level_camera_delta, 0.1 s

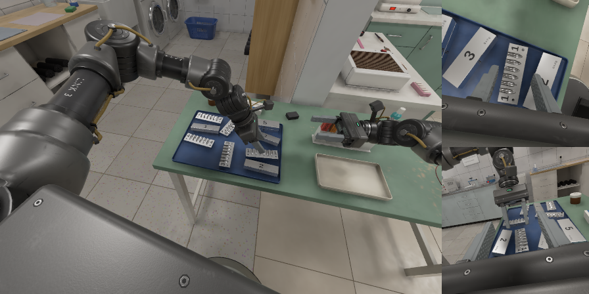R 307 402 408, -99 0 13, 13 0 99, 68. L 143 490 415, 54 84 -6, -10 0 -99, 52. Camera 564, 0 78 63, 100 0 0

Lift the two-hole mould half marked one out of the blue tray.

R500500500500500500500 L503511500500500500500
